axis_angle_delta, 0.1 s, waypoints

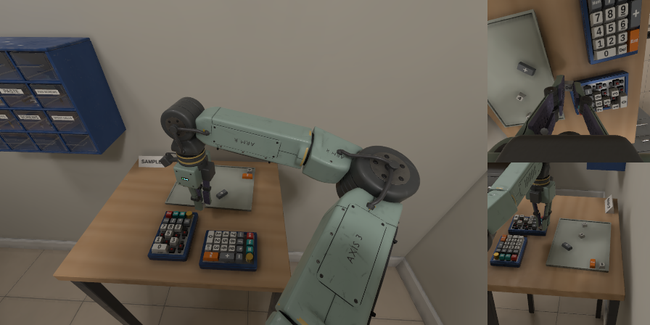R 629 72 76, 0 0 -100, -92 39 -1, 15. Base. Camera 241 -8 511, 78 -7 -62, -10 -100 0

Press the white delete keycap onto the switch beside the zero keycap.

position: -3.8 2.4 0.0; rotation: 0.00 0.00 1.00 40.9; gripper: 1.2
base: 0.0 0.0 0.0
